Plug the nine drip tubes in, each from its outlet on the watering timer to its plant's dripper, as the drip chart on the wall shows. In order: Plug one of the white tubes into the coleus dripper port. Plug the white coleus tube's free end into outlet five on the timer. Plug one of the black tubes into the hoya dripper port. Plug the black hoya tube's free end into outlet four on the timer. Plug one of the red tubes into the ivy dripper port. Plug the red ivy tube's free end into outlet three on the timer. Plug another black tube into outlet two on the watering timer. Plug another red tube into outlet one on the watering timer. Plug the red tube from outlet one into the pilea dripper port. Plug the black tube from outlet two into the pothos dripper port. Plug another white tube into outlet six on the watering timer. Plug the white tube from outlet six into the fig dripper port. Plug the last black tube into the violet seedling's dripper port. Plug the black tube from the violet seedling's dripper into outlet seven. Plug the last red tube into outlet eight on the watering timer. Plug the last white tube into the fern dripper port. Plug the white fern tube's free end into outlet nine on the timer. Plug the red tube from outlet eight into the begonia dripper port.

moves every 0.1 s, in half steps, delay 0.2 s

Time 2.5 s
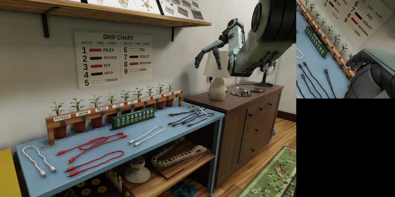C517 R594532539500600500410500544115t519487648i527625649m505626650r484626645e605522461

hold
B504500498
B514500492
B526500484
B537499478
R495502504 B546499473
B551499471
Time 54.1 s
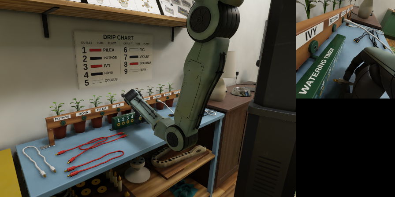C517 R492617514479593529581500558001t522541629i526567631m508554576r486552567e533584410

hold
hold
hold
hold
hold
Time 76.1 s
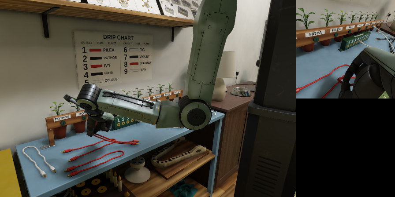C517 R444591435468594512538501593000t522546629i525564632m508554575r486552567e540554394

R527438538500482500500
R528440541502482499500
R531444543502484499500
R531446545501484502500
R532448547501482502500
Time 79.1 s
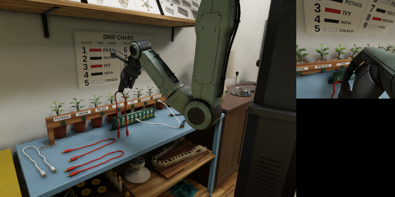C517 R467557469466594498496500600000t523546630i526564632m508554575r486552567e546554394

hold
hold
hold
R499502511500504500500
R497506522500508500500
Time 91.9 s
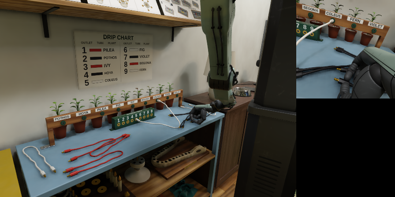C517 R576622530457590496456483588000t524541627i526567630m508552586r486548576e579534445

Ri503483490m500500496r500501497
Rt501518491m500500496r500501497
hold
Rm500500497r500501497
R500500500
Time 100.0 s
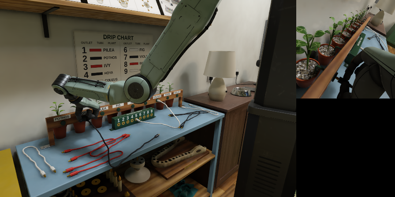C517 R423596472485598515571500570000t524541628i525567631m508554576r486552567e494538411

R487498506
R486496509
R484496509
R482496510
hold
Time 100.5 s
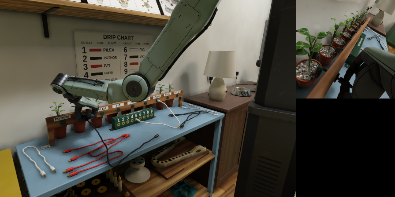C517 R422596473486598515571500570000t523542628i524567631m508554576r486552567e492537412

hold
hold
R494498500
R497498499
R501498497
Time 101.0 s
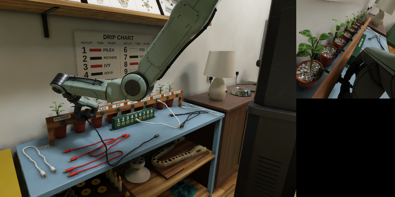C517 R421596474486598515571500570000t523542628i524567631m508554576r486552567e492536412

R503500495
R503500495
hold
hold
R501500497t501509495i502491495
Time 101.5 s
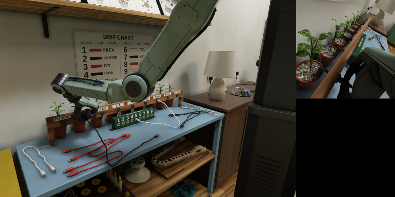C517 R421596473485598515571500570000t524541629i524567631m508554576r486552567e492537412

R499500498t500499500i500499500
R500498500i500501500
R498498501t500499500
Rt500499500i500501500
Ri500501500
R500496500t500495500i499505500m500500501r500500501
R502490499t499493501i499511499m500499506r500498505
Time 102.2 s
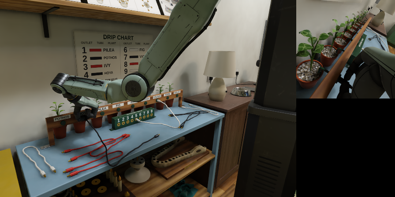C517 R421596473485598515571500571003t524540629i524569631m508554576r486552567e492537412

R507472496t499496500i499509499m500498509r500499506
R518460492500504500500i500504499m500498509r500499506
R551474490503512501500t499501500m500500507r500499506
R583498490503518503500t499501500i500499500m500500505r500498505
R600512491506522504500r500498505
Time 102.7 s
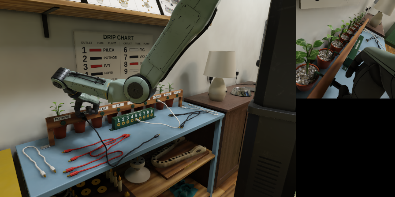C517 R427589472485598516574500568011t523535629i524578630m508552586r486550575e497540411

R604516490505524503500
R604518490505524503500
R604518490505524503500
R604518490506524500500
R604518490506524500500
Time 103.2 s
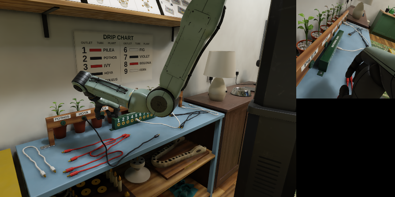C517 R455593470485596524586501551010t523535629i523577630m508552589r486548580e518549405

R602518490507524502500
R604518490507524502500
R601518488506522500500
R601518488506522500500
R602518490506524500500
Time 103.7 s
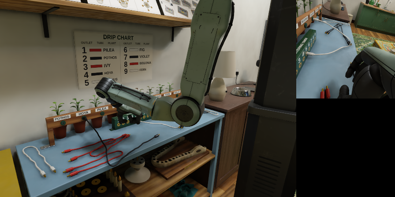C517 R484598467489594533595501530010t522535629i523577630m508552589r486548580e539554397

R602518490506524500500
R598520492506524500500
R588526493506522498500
R558538498504514499500
R528546503502506499500
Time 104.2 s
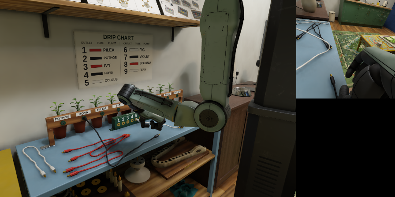C517 R511603465496592539600501509010t522535629i523577630m508552589r486548580e555554388

R508530504
R501510502
hold
hold
R499506509500510500500t500499500i500501500
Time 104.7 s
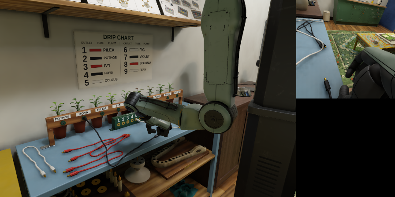C517 R515610466497591540600500507010t522535629i523577630m508552589r486548580e556553387

R496512520502520499500
R492516528499526498500
R493520530499530498500
R493522532500532500500
R493522532500530500500
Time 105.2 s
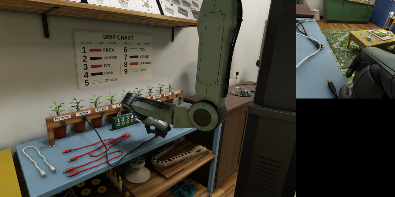C517 R514613470504591541600500491012t522534629i523578630m508552589r486548580e549554391

R495524525500524500500
R499528517500518500500
R501528510
R502524506
R503514501
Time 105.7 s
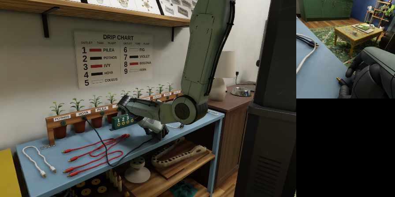C517 R514620477514591539595500468012t522534629i523578630m508552589r486548580e537553402

hold
hold
Rt499501500i500499500
Rt499505500i500495500
hold
Ri500495500
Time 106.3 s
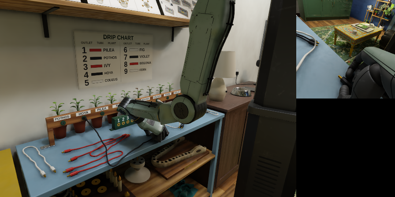C517 R514622477513591539595500468010t523535628i523577630m508552589r486548580e536553403

Ri501495500
hold
Rt500497500i500499500
Rt500504498i501495497m500500499r500500498
Rt501511495i502489494m500500496r500500496
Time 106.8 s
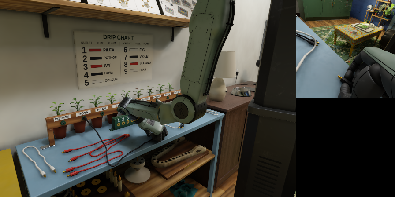C517 R514622477513591539595500468004t523539628i524571631m508552589r486548580e536553403

Rt502517492i503485491
Rt501513494i502489494m500500496r500500496
Rt501510497i501490496m500500496r500500497
Rt501505499i501494498m500500496r500500497
Rt501506499i501493498m500500496r500501497
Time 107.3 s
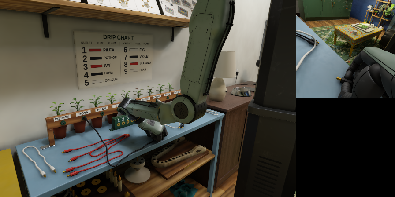C517 R514623477513591539595500468000t522542626i525568629m508552584r486549574e536553403

Rt502508497i502491496m500500496r500501497
R500500500t502511495i502489494m500500496r500501497
R498486501t503513494i503487492m500500497r500501497
R497470503499498498500t502512495i502488493m500501497r500501497
R492466509496488495500t502508497i501492495r500501497
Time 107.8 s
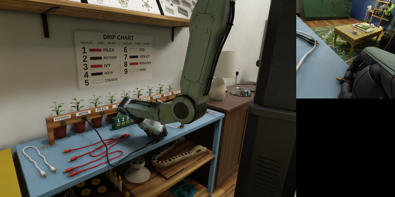C517 R514621477513591539595500468000t522542627i525568630m508552578r486550570e537553403

R486472515496478493500t501505498i499494497m500501498r500501498
R480478521496470489500t502505498m500501499r500501499
R477484526496468489500
R475486527498466488500t502507497i501493496
R474484529499466490500t501506498i501494497
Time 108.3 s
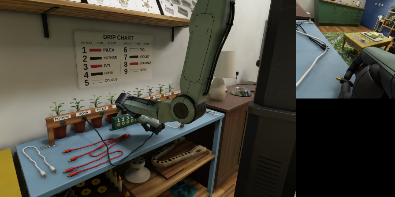C517 R510614482512592538599491489000t523542627i525568630m508554575r486551567e535553403

R472482530499466490500t501508497i501492496
R470480531501464491500t501507497i501493496
R469478533501464491500t502509496i502491495
R469476535501466491500t502510496i502490494
R467476536502464493500t502512495i502488493
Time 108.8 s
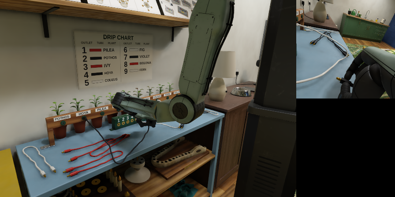C517 R501609491508591540596481523000t523542627i525568630m508554575r486552567e535553403

R469476535503464495500t503514494i503486492
R469476535503464495500t502515493i503485491
R467480536504466494500
R464496539504468494500t503518491i501482489
R466516538503470495500
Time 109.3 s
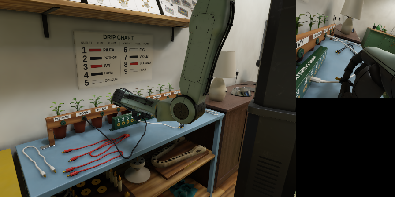C517 R492602501500590543581475553000t522542627i528568630m508554575r486552567e535553402

R472538532503480497500
R482554523503492501500
R488556514
R491548511
R497528505
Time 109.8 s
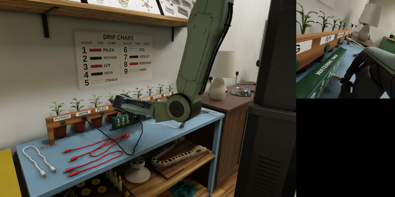C517 R485613509496590544572472564000t522542627i525568630m508554575r486552567e531552406

R500508500
Rt504516493i503484491
Rt503512495i502488494r500501500
Rt503508497i501492496m500501499
hold
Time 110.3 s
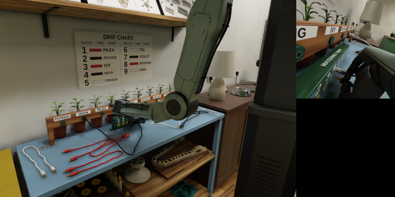C517 R484616509496590544572472564000t523542628i525568631m508554575r486552567e530552407

Rm500500501
Rm500499501
hold
hold
hold
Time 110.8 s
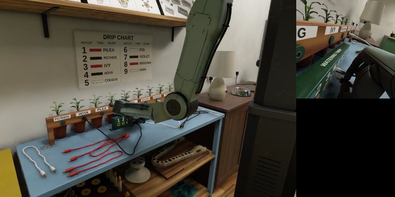C517 R484616509495590544572472564000t524542628i524568631m508554575r486552567e530552407

hold
hold
hold
hold
hold
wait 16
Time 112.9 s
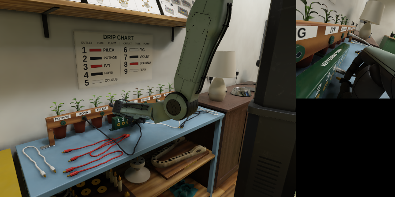C517 R484616509495590544572472564000t524542628i524568631m508554575r486552567e530552407

hold
hold
hold
hold
Rt501508497i502491495r500499501
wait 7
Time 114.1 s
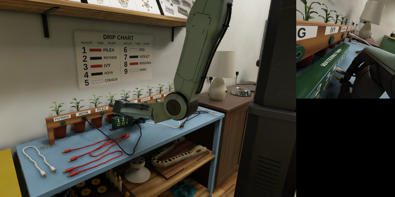C517 R484616509495590544572472564000t523542628i525568631m508554575r486551568e530552407

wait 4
R497498505492496502500
R494498508485494505500
R493498511487496504500
R490498509490498503500
R490498509i502490494
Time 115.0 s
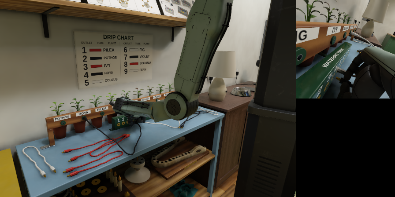C517 R483616510493592539571477567000t523542628i525568631m508554575r486551568e530552408

R492502509i501491494
R496502506
Rt502510496i502490494
R497502503t502512495i502488493
Rt502514494i503486492
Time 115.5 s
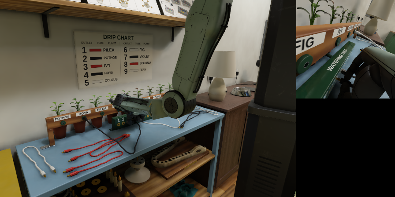C517 R482616512492593535571481568000t523542628i524568631m508554575r486551568e529551410

Rt503516492i504484490
R494502506t503518491i504482488
R490504507
R488504508
R486504509
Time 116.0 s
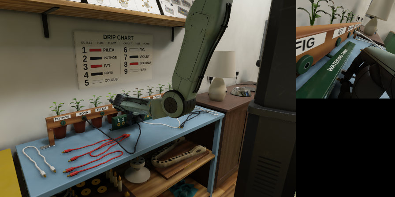C517 R481616513492593535571481568000t523542628i524568631m508554575r486551568e528551411

R485502511
R483502512
R483502512
Rt503518491i504482489
hold
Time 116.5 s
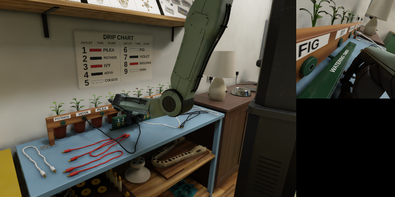C517 R481616513492593535571480567000t522543628i524568631m508554575r486551568e527550412

hold
hold
R492502502
R497502499
R501502497
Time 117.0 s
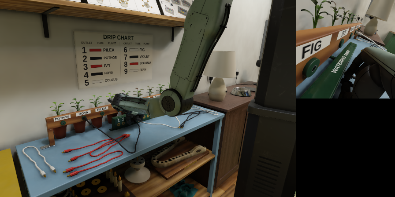C517 R480616514492593535571481568000t522543628i524568631m508554575r486551568e527550412

R504500494
hold
R503502495
hold
hold
Rt501509495i502490494
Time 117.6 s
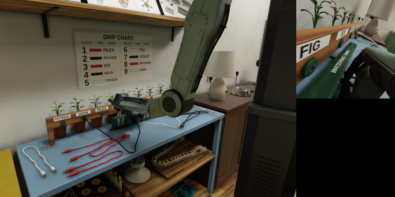C517 R480616513492593535571481568000t523543629i524568631m508554575r486551568e527551412

R501502497t499500500i500499500
R499502498t500499500i500501500
Rt500499500
R500502500i500501500
R501500502t500499500i500501500
R501496502t500495499i499505499m500500501r500500501
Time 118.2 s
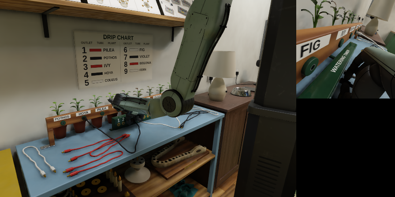C517 R480616513492593535571481568002t523541629i524570632m508554575r486551568e527551412

R500490500t500491501i499510499m500499506r500498505
R503472495t500493500i499508499m500498509r500499506
R503452491t500498500i500503500m500498509r500499506
R503430482499500503500t500502499i500499500m500500507r500499506
R498414473499498503500m500501505r500499505
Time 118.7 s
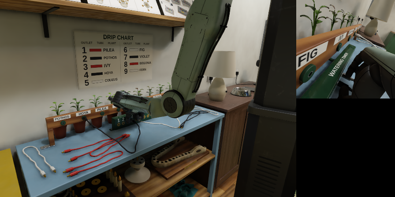C517 R481610512491593535571481568013t523533629i523579631m508552584r486550573e529551410

R495410464499496503500r500499504
R494416454497496503500m500500502
R490432436494494506500
R486452418494492506500r500500501
R487478408494492506500
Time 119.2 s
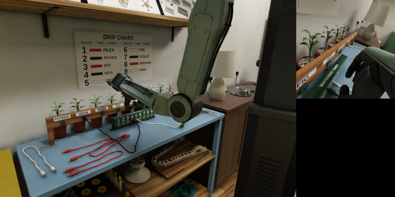C517 R479587500486594532569486571010t523536628i523577631m508552589r486549579e535553403

R486500406492492509500
R486524412492492509500
R488546422492492507500
R491562438494494506500
R491570452493496504500
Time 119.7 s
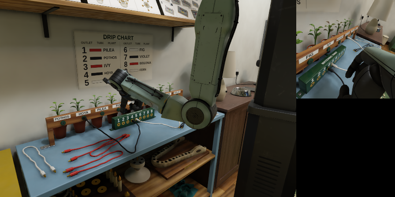C517 R475589475477594525564495577010t522536628i523577631m508552589r486549580e546554394

R494574462495496504500
R497574470
R499566477497498503500
R497550484
R499528490
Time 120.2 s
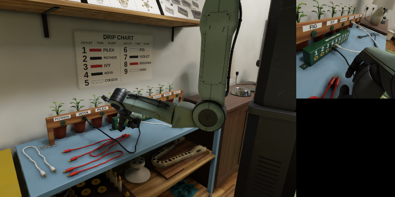C517 R474607466474594522562498578010t523536628i523577631m508552589r486549580e551554391

hold
hold
R501500502
R499502503t499501500i500498500
R491508505t500504500i501495500
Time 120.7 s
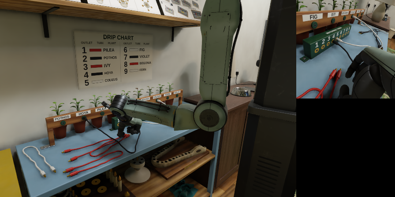C517 R473612464473594521562500579010t523536628i523577631m508552589r486549580e552554391

R484514509i501495500
R481516512i500495500
R480516511t500502500i500495500
R482518510i501495500
R484518509t500502500i501495500
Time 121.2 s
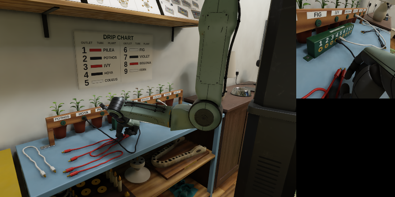C517 R470615466473594521562500579003t523539628i524572631m508552589r486549580e548554393

R488518508t500503500i501495500
R493518504t500504500i501495500
R496518501t500504500i500496500
R496516501t500504500
R492512507t500504500
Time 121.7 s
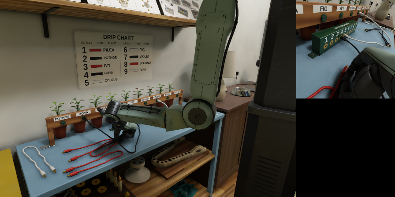C517 R466620468473594521562500579000t522543629i526564631m508552589r486549580e544554395

R486508515498500501500t500504500
R481504519t500505500
R479500519t500502499i501496498r500500499
R479500519t501508495i502489494m500500497r500500497
R478502517t503514491i504483489m500500496r500500496
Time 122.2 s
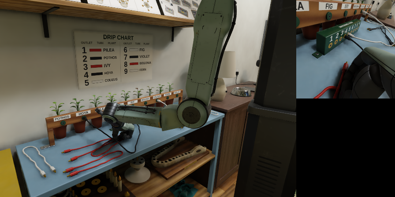C517 R463622472473594521562500579000t522548629i525563631m508552589r486549580e540554397

R489500510t503518489i504482487
Rm500500496r500500497
R500502500m500500496r500500497
Rt503518489m500500496r500500497
Rm500500496r500501497
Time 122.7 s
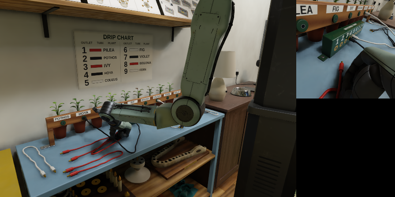C517 R460622475473594521562500579000t522548628i526560630m508553584r486549574e535553399

Rm500500496r500501497
Rr500501497
Rm500500497r500501497
Rm500501497r500501497
Rr500501498
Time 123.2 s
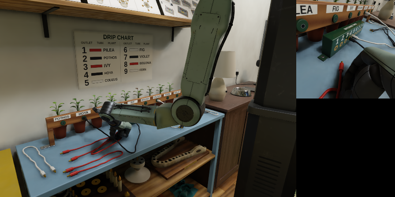C517 R460622475473594521562500579000t522548628i526560630m508553578r486550570e535553399

Rr500501499
hold
hold
hold
hold
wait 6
